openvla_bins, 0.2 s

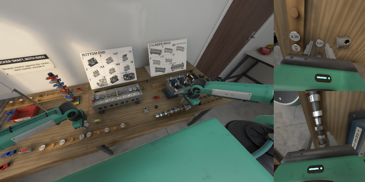R 367 110 699, 0 66 76, -31 -72 62, 52. L -372 239 656, 0 65 76, -30 -72 62, 44. Base. Camera 1478, 0 -66 -76

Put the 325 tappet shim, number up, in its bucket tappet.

128 128 128 128 128 128 121 128 129 130 128 128 128 102 128 128 128
